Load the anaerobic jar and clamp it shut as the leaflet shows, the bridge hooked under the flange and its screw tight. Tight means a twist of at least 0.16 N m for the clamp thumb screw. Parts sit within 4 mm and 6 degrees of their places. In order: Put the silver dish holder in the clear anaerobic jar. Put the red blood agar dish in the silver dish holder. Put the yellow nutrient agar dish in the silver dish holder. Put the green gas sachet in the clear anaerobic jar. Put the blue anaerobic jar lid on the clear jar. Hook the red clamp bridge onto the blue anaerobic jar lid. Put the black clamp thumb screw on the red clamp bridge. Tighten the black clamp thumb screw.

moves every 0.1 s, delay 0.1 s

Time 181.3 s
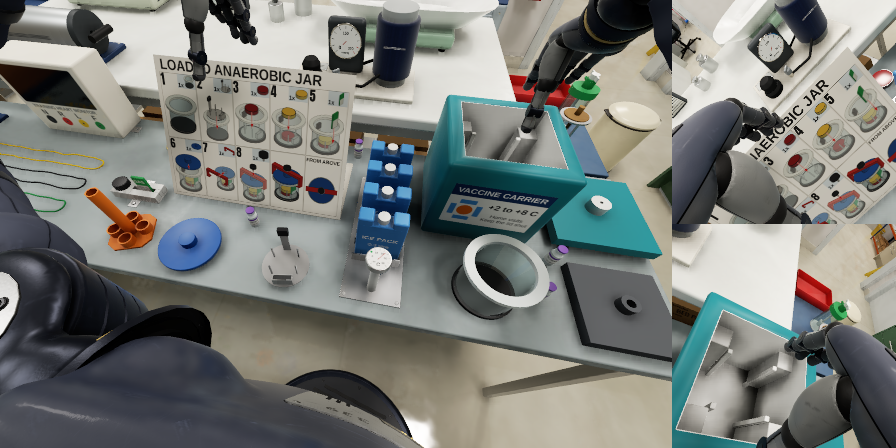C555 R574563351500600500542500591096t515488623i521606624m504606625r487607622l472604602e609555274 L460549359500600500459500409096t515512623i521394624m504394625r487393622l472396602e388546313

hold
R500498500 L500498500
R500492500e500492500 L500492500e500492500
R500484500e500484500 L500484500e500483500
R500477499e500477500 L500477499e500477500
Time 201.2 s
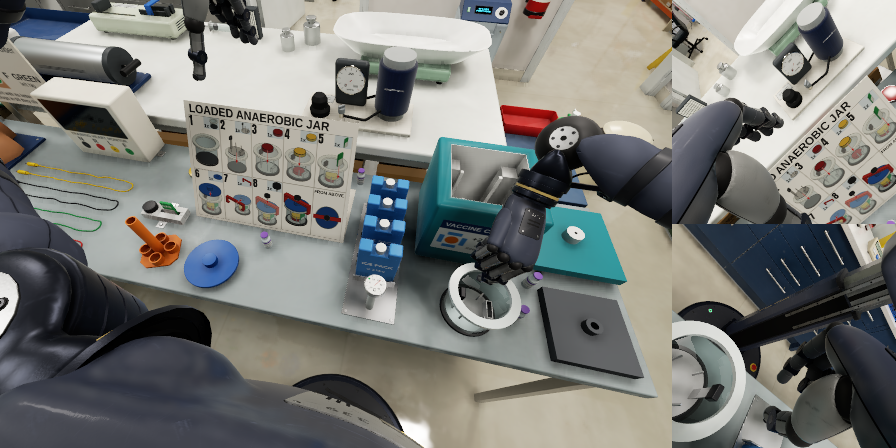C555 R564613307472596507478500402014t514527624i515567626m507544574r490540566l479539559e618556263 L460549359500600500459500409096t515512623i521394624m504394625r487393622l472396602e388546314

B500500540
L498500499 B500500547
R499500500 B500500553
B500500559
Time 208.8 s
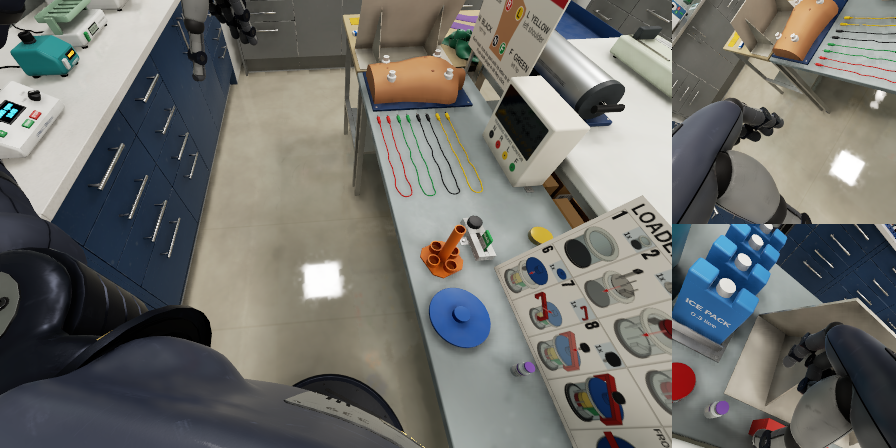C555 R662618231501600506400501501046t515505624i515588626m507544574r490540566l479539559e630551183 L460549359500600500459500409096t515512623i521394624m504394625r487393622l472396602e388546313

R497546471500494500500
R498546472500495500500
R500543476500495500500
R501537480500496500500
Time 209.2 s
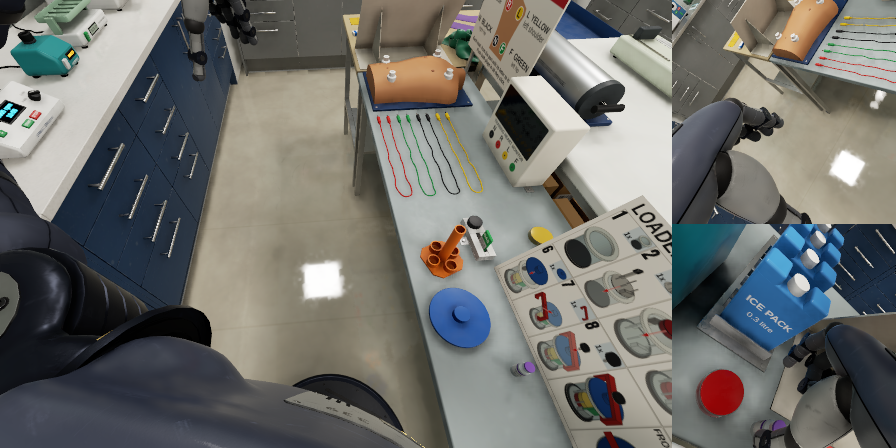C555 R661640217500600506400500491046t515505624i515588626m507544574r490540566l479539559e630552183 L460549359500600500459500409096t515512623i521394624m504394625r487393622l472396602e388546313

R500522488
hold
hold
hold
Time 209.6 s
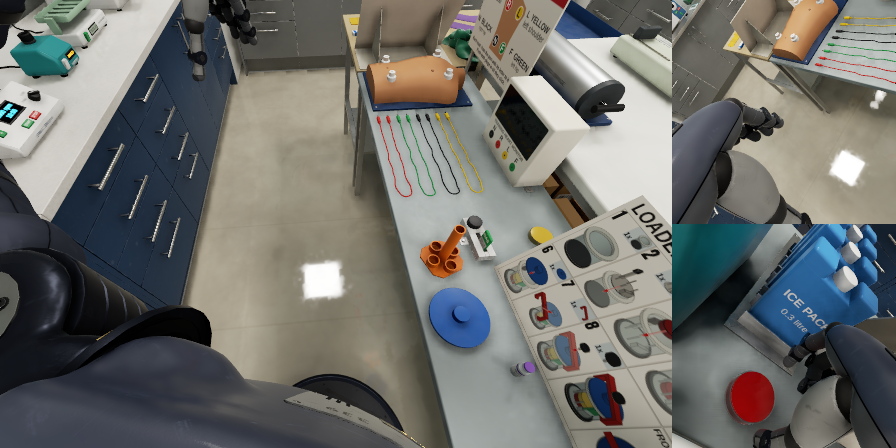C555 R661648212499600506401500489046t515505624i515588626m507544574r490540566l479539559e631555186 L460549359500600500459500409096t515512623i521394624m504394625r487393622l472396602e388546313

hold
hold
R500508501
R500516501499499500500
R499519501
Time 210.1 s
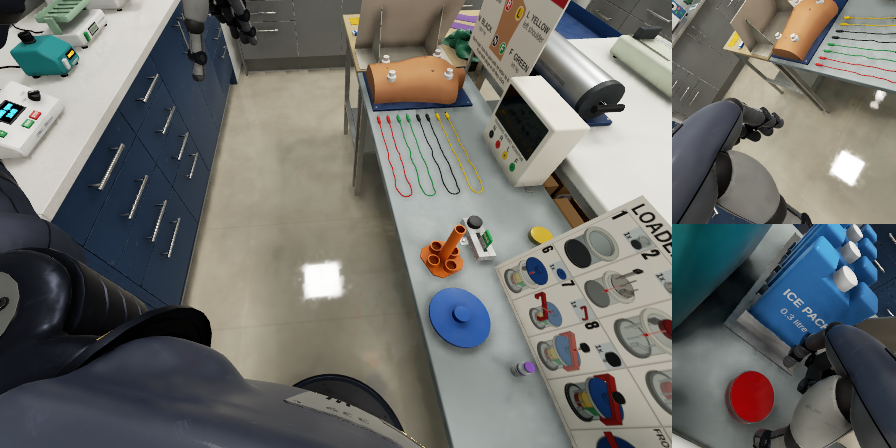C555 R661649213499600506401500489046t515505624i515588626m507544574r490540566l479539559e631555187 L460549359500600500459500409096t515512623i521394624m504394625r487393622l472396602e388546313

R500517501
R500514501
R499511500
R500506500
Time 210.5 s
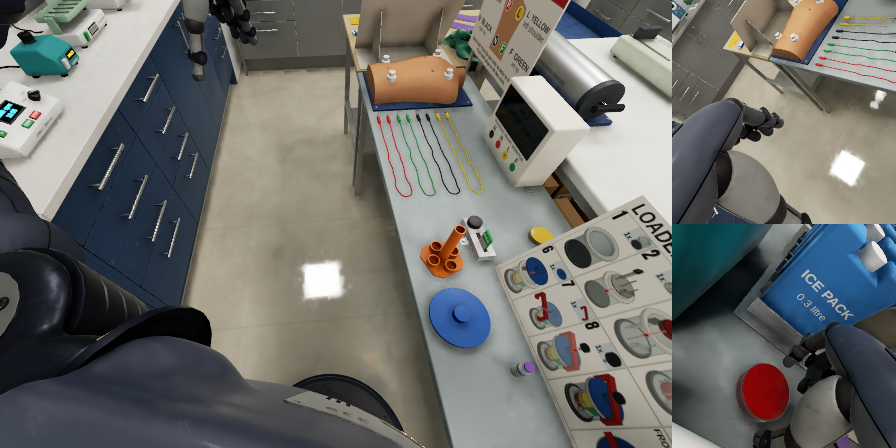C555 R661657213499600505401500488046t515505624i515588626m507544574r490540566l479539559e632558192 L460549359500600500459500409096t515512623i521394624m504394625r487393622l472396602e388546313

R500502500
hold
Rt500504500i500497500
Ri500496500
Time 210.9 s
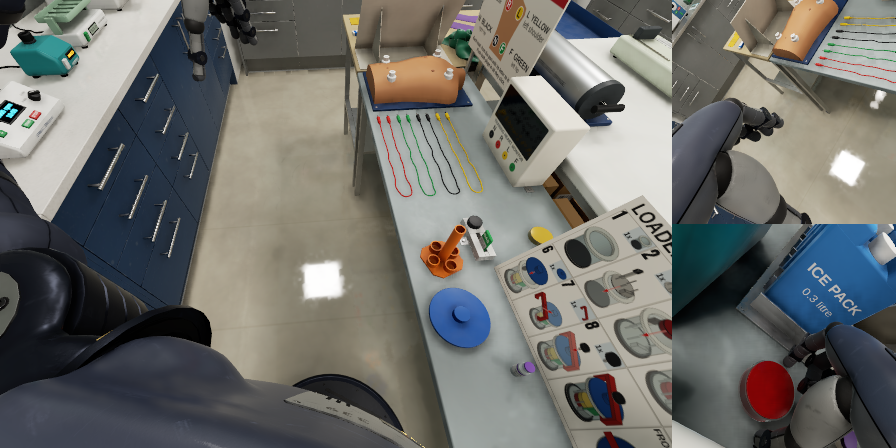C555 R661658213499600505401500488045t515505624i515588626m507544574r490540566l479539559e633559193 L460549359500600500459500409096t515512623i521394624m504394625r487393622l472396602e388546313

Rt500504500
Rt500504500i500496500
Rt500504500i500496500
Rt500504500i500496500
Rt500503500i500496500
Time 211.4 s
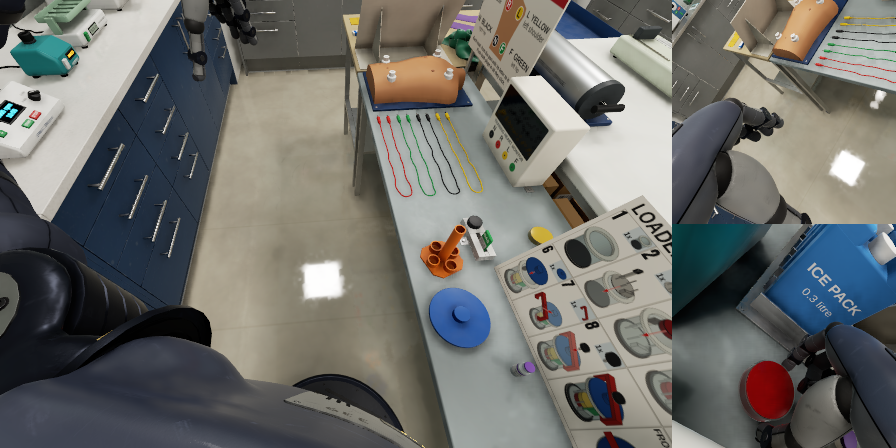C555 R661658213499600505401500488038t515510624i515583626m507544574r490540566l479539559e633559193 L460549359500600500459500409096t515512623i521394624m504394625r487393622l472396602e388546313

Rt500503500i500495500
Rt500501500i500498500
Rt500506499i500495499m500500498r500501498l500500499
R500499500t500508499i500493499m500500497r500500497l501500497
R500493500t500509499i500492499m500500497r500500497
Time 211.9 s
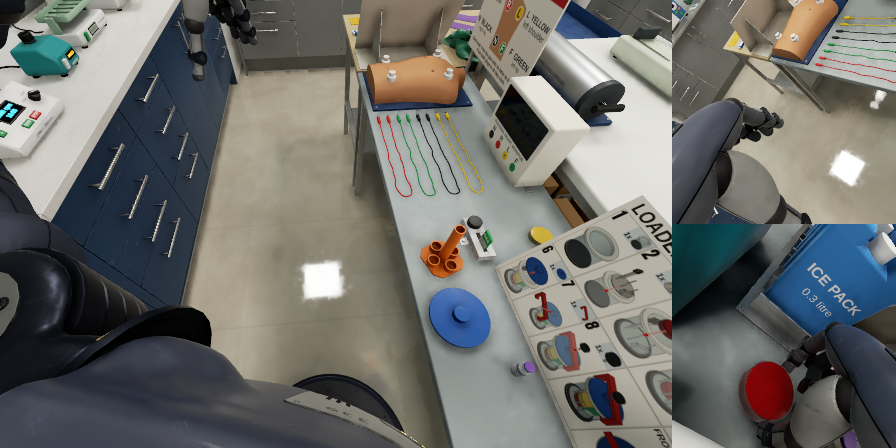C555 R661658213499600505401500488033t515513624i515579625m507544573r490540565l479539559e633559193 L460549359500600500459500409096t515512623i521394624m504394625r487393622l472396602e388546313

R500485500i501491499m500500497r500500497l501500497
R500473499m500500497r500500497
R499463499m500500497r500500497l500500498
R499455500m500500497r500500497l500500498
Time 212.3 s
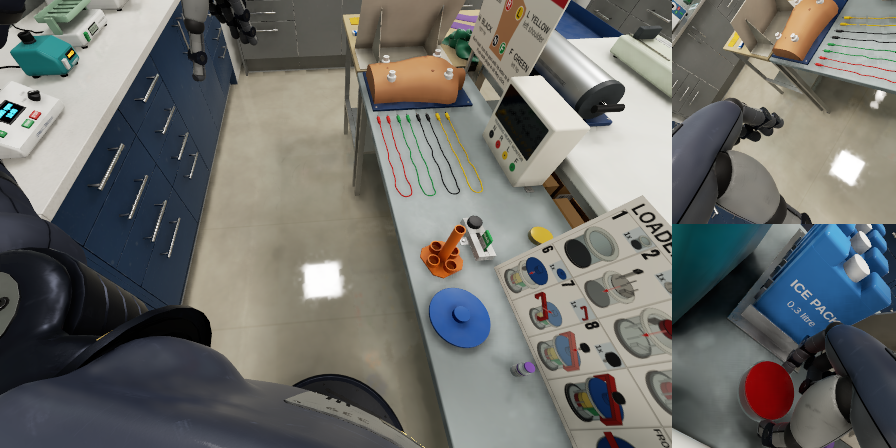C555 R661650213500600505401500488032t515514624i515579625m507544569r490540561l479539555e632556188 L460549359500600500459500409096t515512623i521394624m504394625r487393622l472396602e388546313

R500451500
R500449500m500500497r500501498l500501498
R500449500e490497480 Le500500501
R500449500
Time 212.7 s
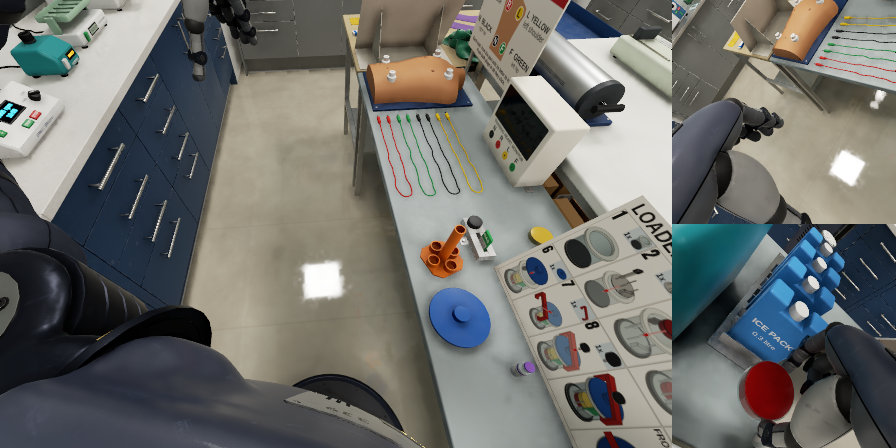C555 R661629213500600505401500488032t515514624i515579625m507544565r490540558l479540553e628550178 L460549359500600500459500409096t515512623i521394624m504394625r487393622l472396602e388546313

R499450500m500501499r499501499l500501499
R491452501
R482456501
R468467502r500502499
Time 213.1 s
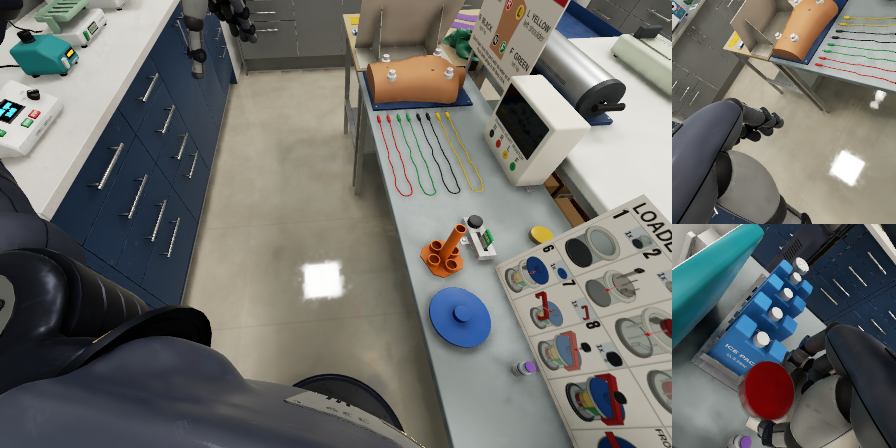C555 R658607213500600505401501488033t515514624i515578625m507545564r490541557l478541552e624549170 L460548359500600500458500409096t515512623i521394624m504394625r487393622l472396602e388546313

R457478502
R451485502e481485477
R451488502e480474479
R456491503e483476484
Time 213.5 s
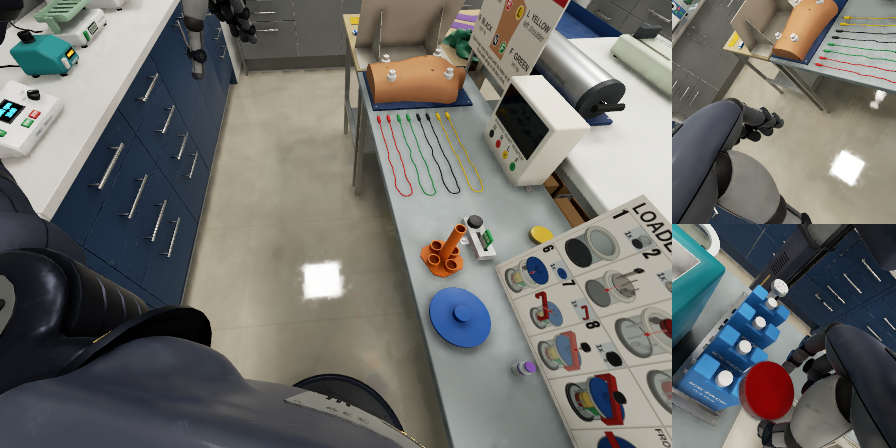C555 R643598214500600505401501488033t515514624i515578625m507545564r490543556l478541551e616546160 L460548359500600500459500409096t515512623i521394624m504394625r487393622l472396602e388546313

R464493503
R480496502
hold
R500500500
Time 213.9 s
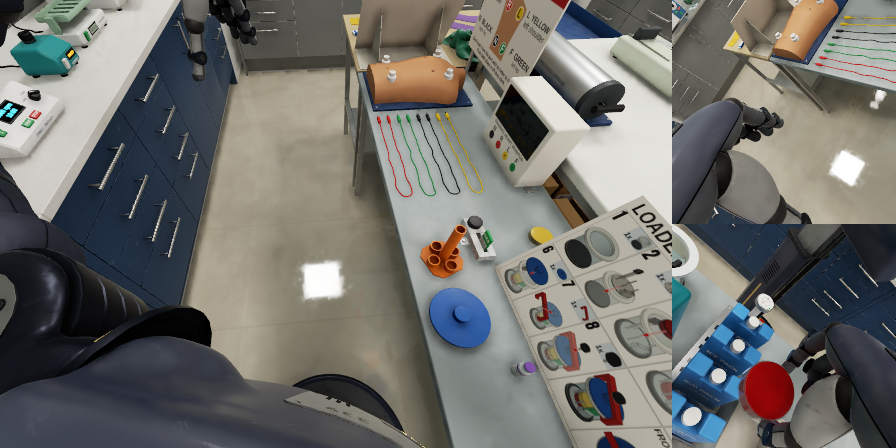C555 R628596214500600505401501488033t515514624i515578625m507545564r490543556l478541551e611540155 L460549359500600500459500409096t515512623i521394624m504394625r487393622l472396602e388546313

hold
hold
B500500497
B500500490
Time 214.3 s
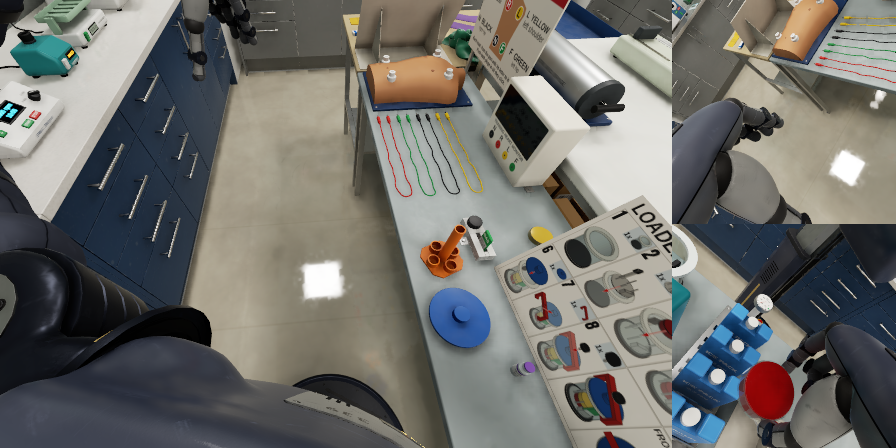C555 R628596214499600505401500488033t515514624i515578625m507545564r490543556l478541551e611540155 L460549359500600500459500409096t515512623i521394624m504394625r487393622l472396602e388546313

B500500482
B500500475
L501500500 B500500469
L501500500 B500500463
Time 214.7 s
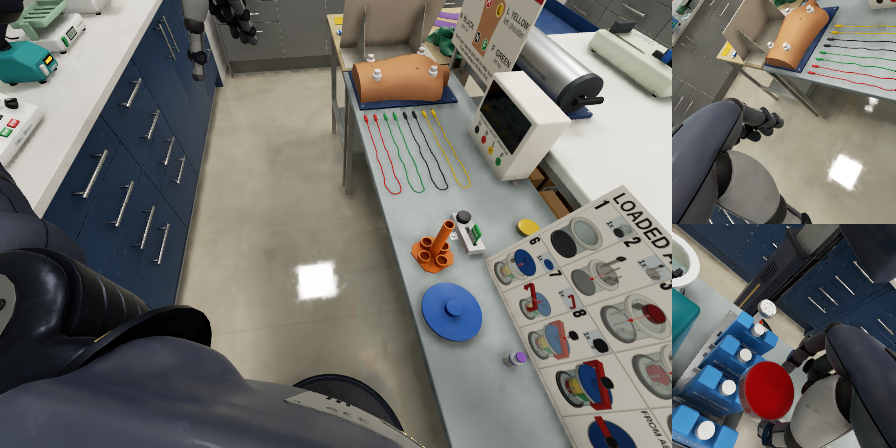C555 R628596214499600505401500488033t515514624i515578625m507545564r490543556l478541551e611540156 L460549359500600500459500409096t515512623i521394624m504394625r487393622l472396602e386546312

R500500499 B500500457
B500500451
B500500445
B500500439
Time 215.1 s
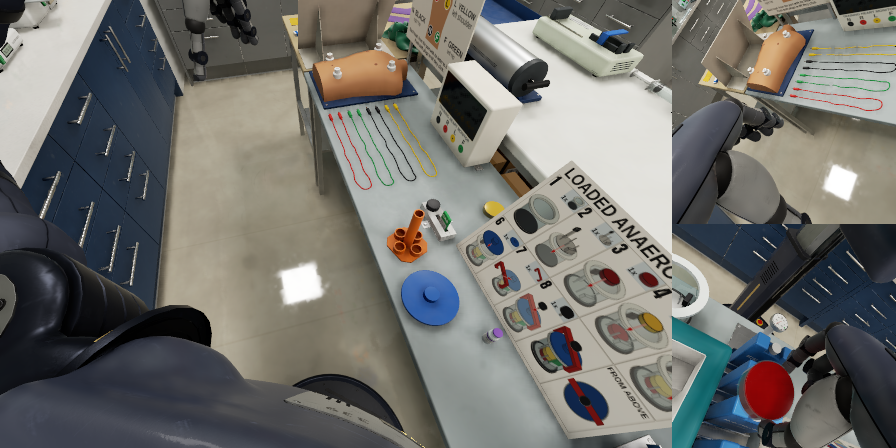C555 R628596214499600505401500488033t515514624i515578625m507545564r490543556l478541551e612540157 L460549359500600500459500409096t515512623i521394624m504394625r487393622l472396602e386546311

L501500500 B500500434
R500500499 B500500430
B500500427
B500500424
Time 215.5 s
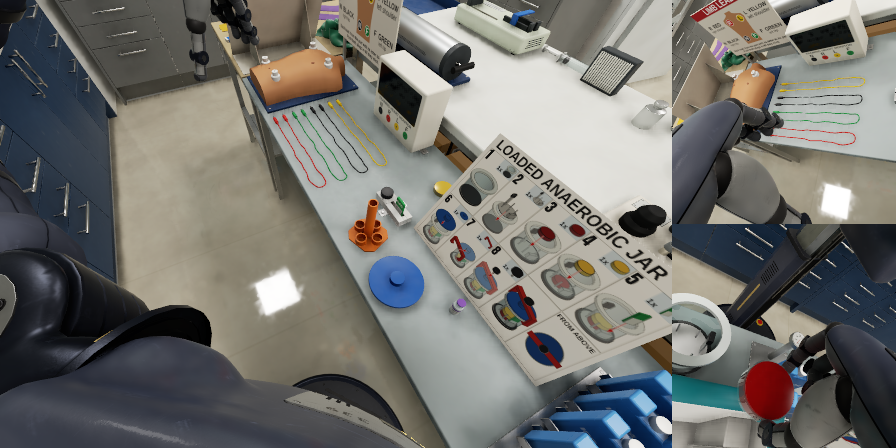C555 R628596214499600505401500488033t515514624i515578625m507545564r490543556l478541551e612540158 L460549359500600500459500409096t515512623i521394624m504394625r487393622l472396602e385546310

B500500420
B500500418
R500500500500501500500 B500500416
B500500415
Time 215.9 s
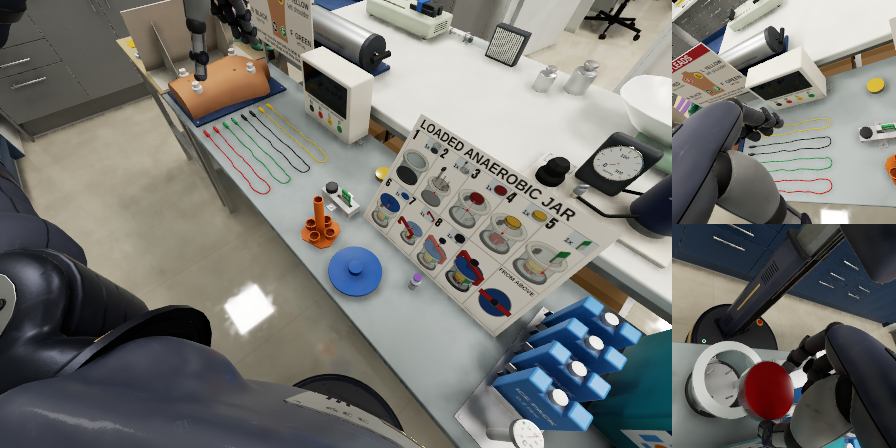C555 R628596214499600505401500488033t515514624i515578625m507545564r490543556l478541551e612540158 L460549359500600500459500409096t515512623i521394624m504394625r487393622l472396602e385546310

B500500413
B500500414
B500500414
B500500416
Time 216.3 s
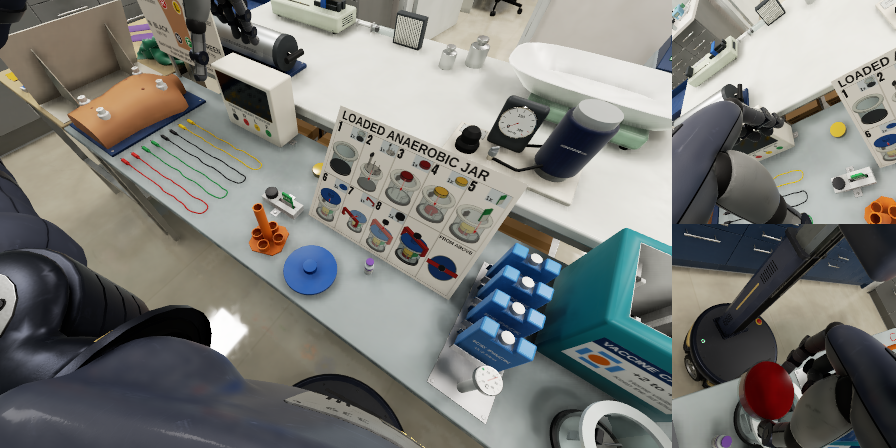C555 R628596214499600505401500489033t515514624i515578625m507545564r490543556l478541551e612540158 L460549359500600500459500409096t515512623i521394624m504394625r487393622l472396602e385546310

B500500417
B500500420
B500500422
B500500426
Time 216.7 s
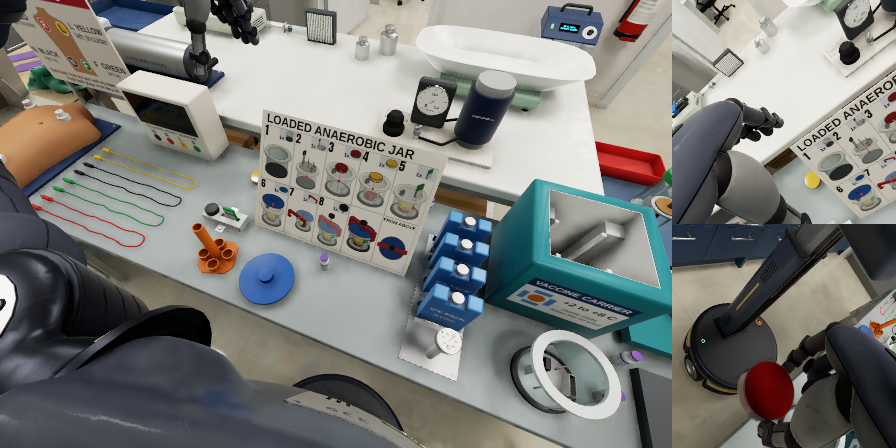C555 R628596214499600505401500489033t515514624i515578625m507545564r490543556l478541551e612540158 L460549359500600500459500409096t515512623i521394624m504394625r487393622l472396602e385546310

B500500430
B500500434
B500500439
B500500444
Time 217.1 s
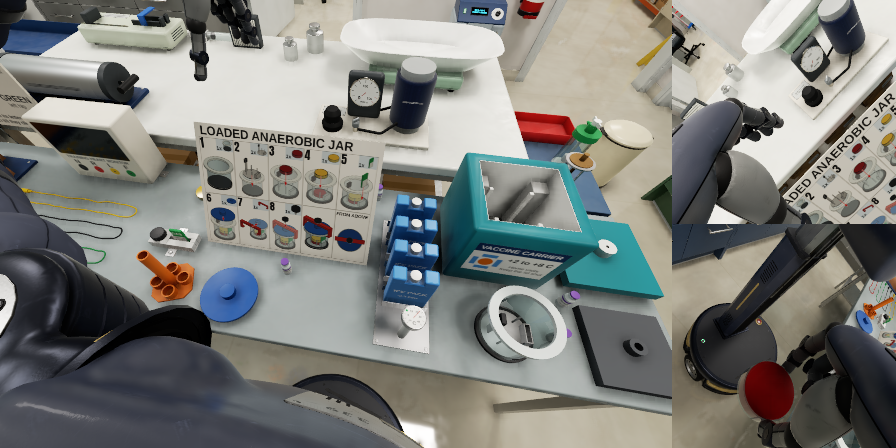C555 R628596214499600505401500489033t515514624i515578625m507545564r490543556l478541551e610540154 L460549359500600500459500409096t515512623i521394624m504394625r487393622l472396602e388546313

B500500450
B500500456
B500500462
L499500500 B500500468
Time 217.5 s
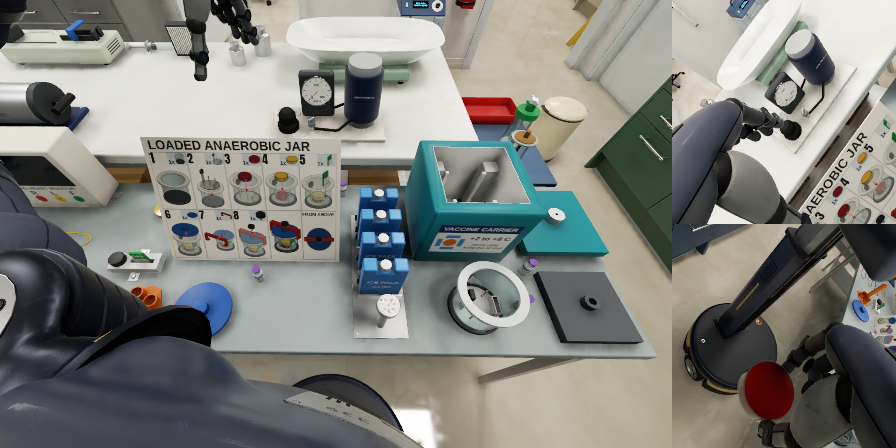C555 R628596214499600505401500489033t515514624i515578625m507545564r490543556l478541551e611540156 L460549359500600500459500409096t515512623i521394624m504394625r487393622l472396602e387546312

R500499501500499500500 B500500475
B500500483
R500500502 L498500500 B500500490
R499500501
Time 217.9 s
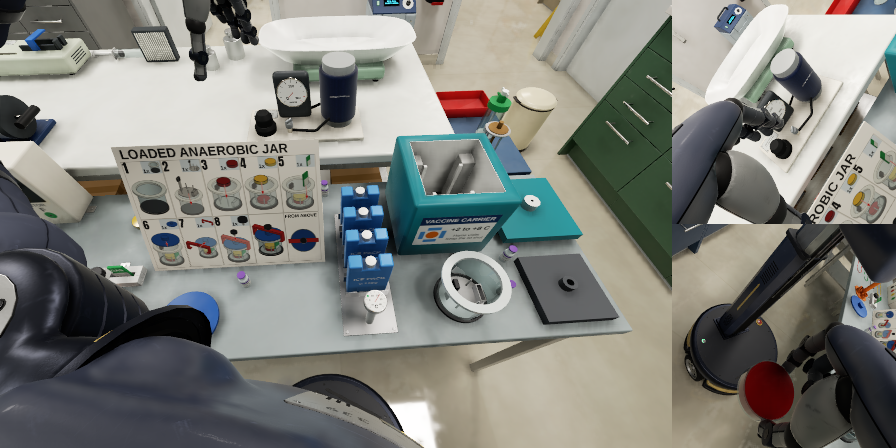C555 R628596214499600505401500488033t515514624i515578625m507545564r490543556l478541551e611540155 L460549359500600500459500409096t515512623i521394624m504394625r487393622l472396602e387546313

hold
hold
R500500500
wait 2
R497502510500504500500
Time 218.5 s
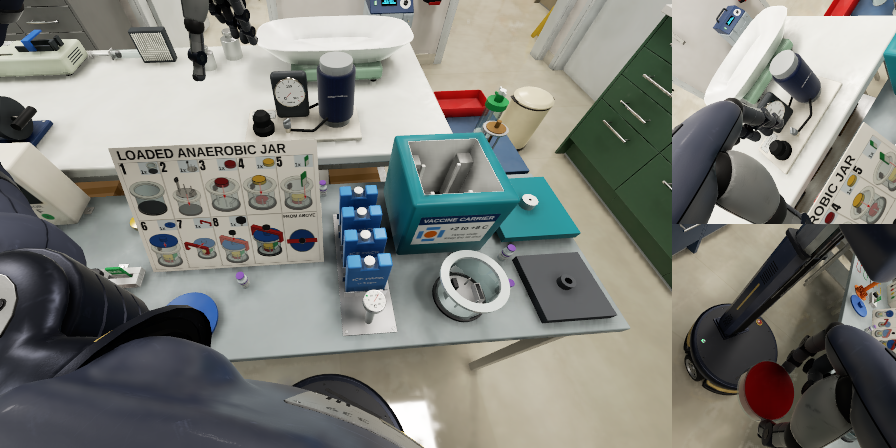C555 R628596214499600505401500488033t515514624i515578625m507545564r490543556l478541551e611540155 L460549359500600500459500409096t515512623i521394624m504394625r487393622l472396602e388546313

R493504522500508500500
R490507535500513500500
R488509544501516500500
R486510548502518500500
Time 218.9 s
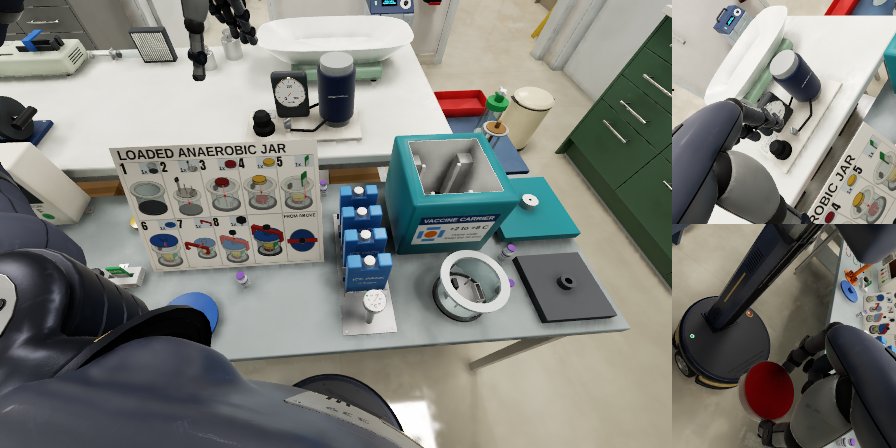C555 R626598223500600505400500499033t515514624i515578625m507545564r490543556l478541551e613541158 L460549359500600500459500409096t515512623i521394624m504394625r487393622l472396602e388546313

R485510547503518500500
R485510547503518499500
R485510547504518499500
R485509547504518499500
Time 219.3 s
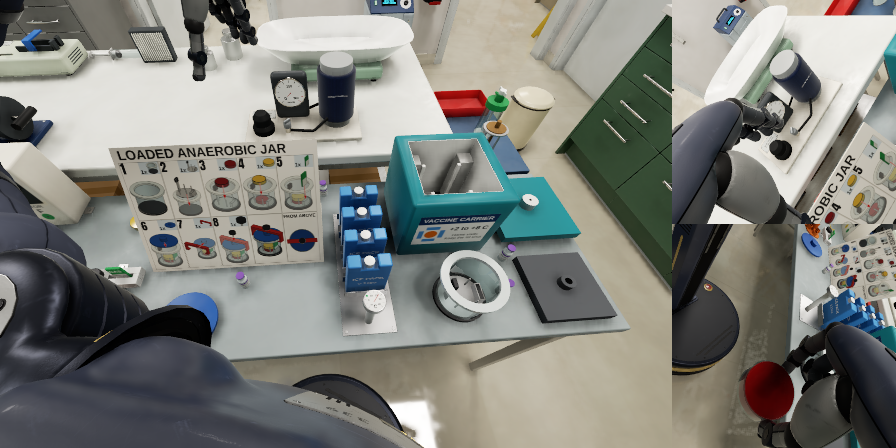C555 R620601241502600507402500522033t515514624i515578625m507545564r490543556l478541551e619543164 L460549359500600500459500409096t515512623i521394624m504394625r487393622l472396602e387546313

R485510546503518499500
R484510546503518499500
R483510546504518498500
R483510545504518498500
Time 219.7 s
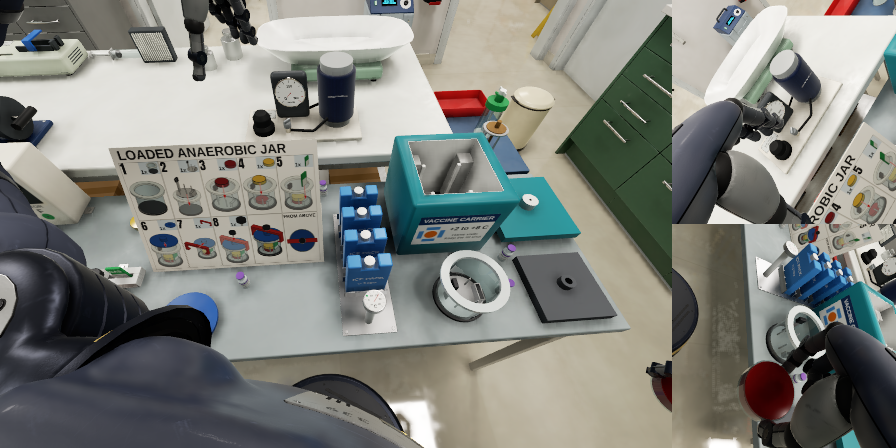C555 R613606263506599510413500549033t515514624i515578625m507545564r490543556l478541551e625546173 L460549359500600500459500409096t515512623i521394624m504394625r487393622l472396602e388546313

R482511543503519498500
R481511542503519497500
R480511541503518497500
R480512540503518497500
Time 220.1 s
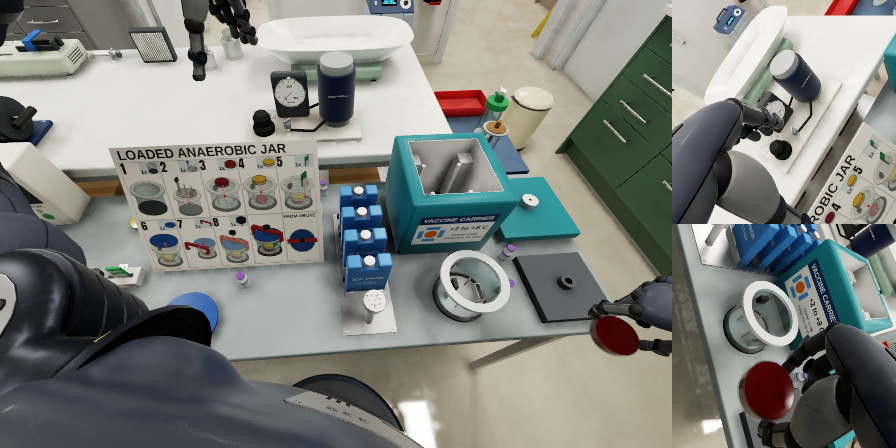C555 R606611282512599511429501571033t515514624i515578625m507545564r490543556l478541551e631551184 L460549359500600500459500409096t515512623i521394624m504394625r487393622l472396602e388546313

R479512539502518497500
R477512537502518497500e507517546
R475513535502518497500
R473513532503518497500
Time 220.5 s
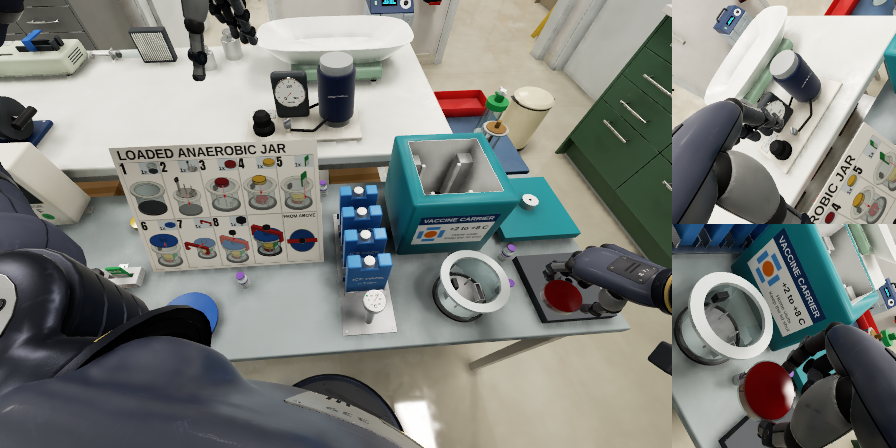C555 R598616296517598509447501585033t515514624i515578625m507545564r490543556l478541551e634559202 L460549359500600500459500409096t515512623i521394624m504394625r487393622l472396602e388546313

R472513528502518497500
R470513522501519498500
R468514516501519499500
R468513508501517499500
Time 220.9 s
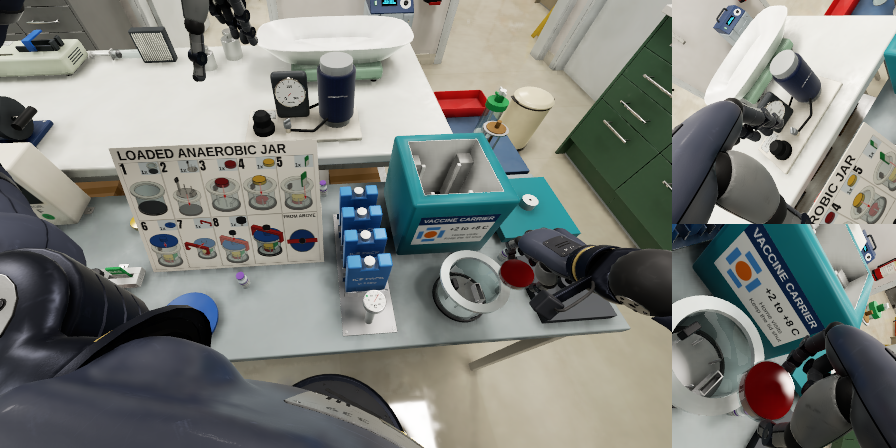C555 R587622309522597506471501596033t515514624i515578625m507545564r490543556l478541551e633569223 L460549359500600500459500409096t515512623i521394624m504394625r487393622l472396602e387546313

R472511502501514499500e486520532
R483506499501508499500
hold
R500500499
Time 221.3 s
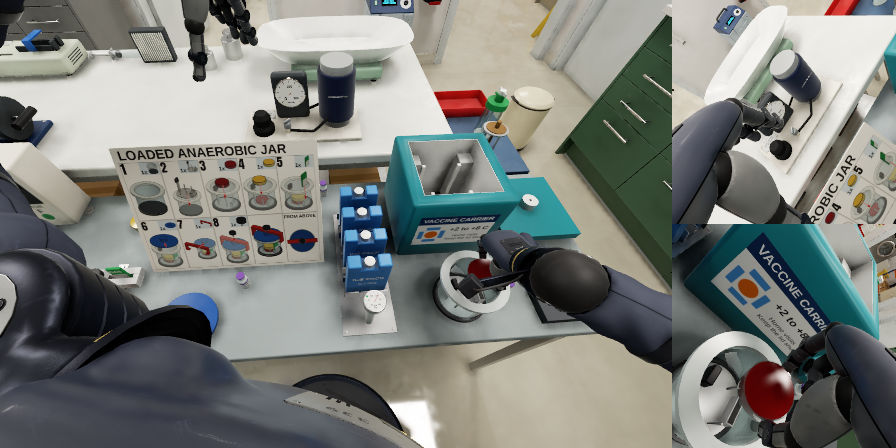C555 R574627311524597502494500600033t515514624i515578625m507545564r490543556l478541551e628578235 L460549359500600500459500409096t515512623i521394624m504394625r487393622l472396602e388546313

hold
hold
hold
R499508500499500500500
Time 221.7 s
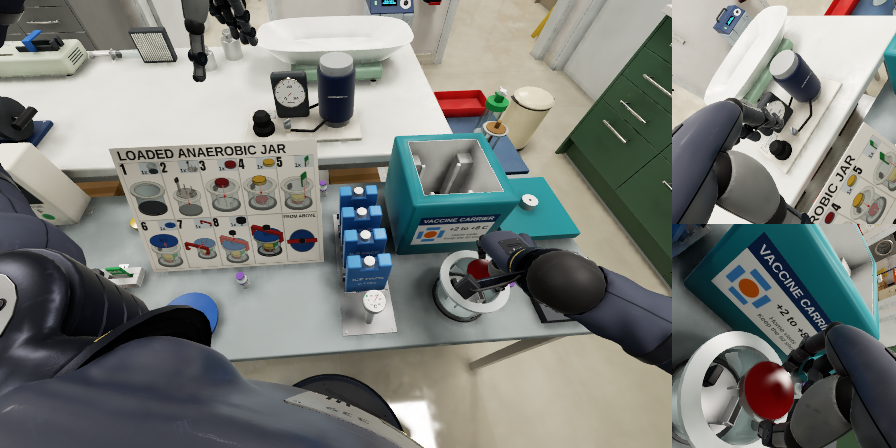C555 R574627311524597502494500600033t515514624i515578625m507545564r490543556l478541551e627578236 L460549359500600500459500409096t515512623i521394624m504394625r487393622l472396602e387546313

R499516500
R500524500
R501529500
R500533500
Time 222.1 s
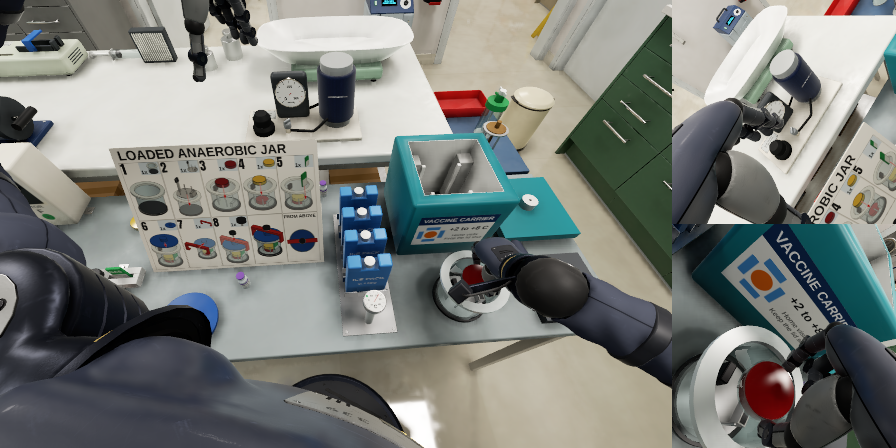C555 R574633311524597501494501600033t515514624i515578625m507545564r490543556l478541551e627581236 L460549359500600500459500409096t515512623i521394624m504394625r487393622l472396602e387546313

R500533500
R499527499
R499519499e498506500
R500514500
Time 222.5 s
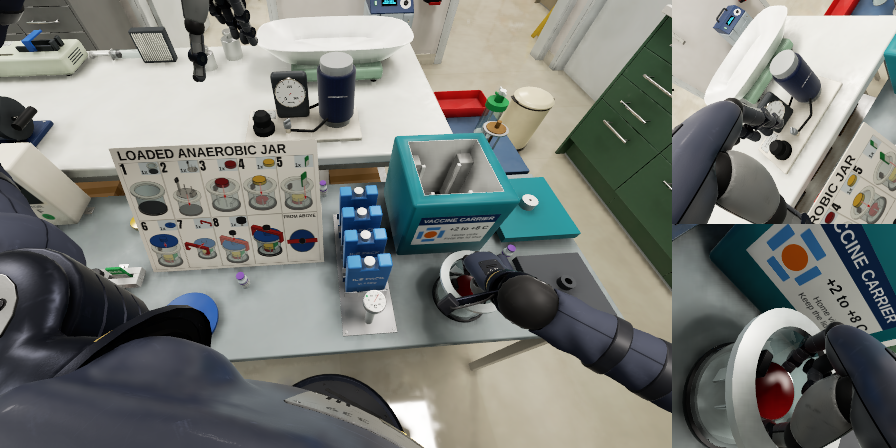C555 R574647311524597501494501600033t515514624i515578625m507545564r490543556l478541551e624587234 L460549359500600500459500409096t515512623i521394624m504394625r487393622l472396602e387546313

R501512500
R500513499
R500511498
R500506499
